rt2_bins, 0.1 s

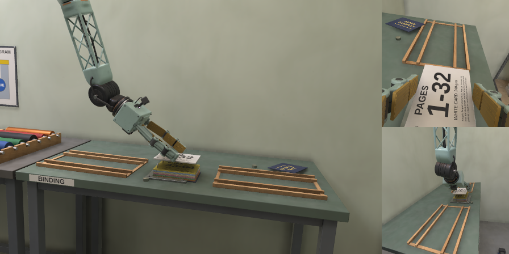R 625 -734 90, 13 -81 -57, -99 -16 0, 104. Base. Camera -379 -1149 369, 93 34 -17, 35 -94 5

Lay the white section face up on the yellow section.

0 128 128 128 128 128 128 119 128 128 128
